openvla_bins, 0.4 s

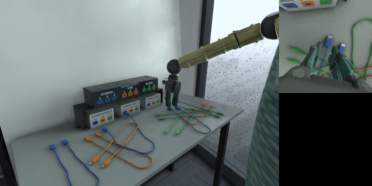R 198 68 1042, -1 94 33, 95 -10 30, 32. Camera 430, -2 -95 -30

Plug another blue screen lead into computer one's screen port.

132 131 130 127 129 128 73
